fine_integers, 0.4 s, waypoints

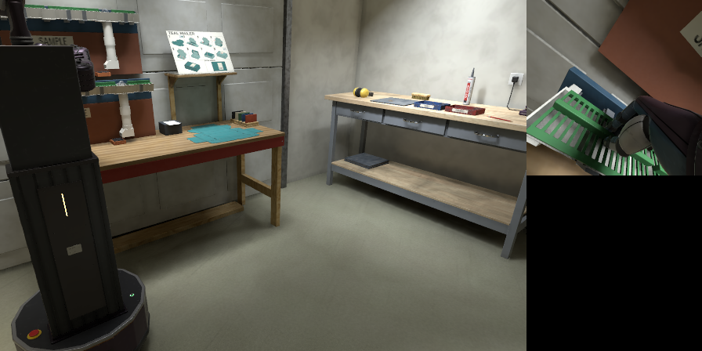R 705 -92 1099, 8 1 -100, 99 -13 8, 3, tips 11 30 104, 19 44 106, 4 46 105, -8 36 47, -18 35 42. Base. Camera -1421 98 1301, 74 -57 -36, -61 -80 1
70496,-9155,109908,23319,20390,1037,252,1144,2975,10434,1950,4370,10597,439,4603,10489,-813,3593,4722,-1839,3525,4248,0,0,0

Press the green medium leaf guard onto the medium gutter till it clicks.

70409,-9159,108112,23552,20371,847,0,1444,4875,9734,1750,3370,10197,476,3896,10133,-824,3517,4799,-1788,3436,4316,6,-19,-1
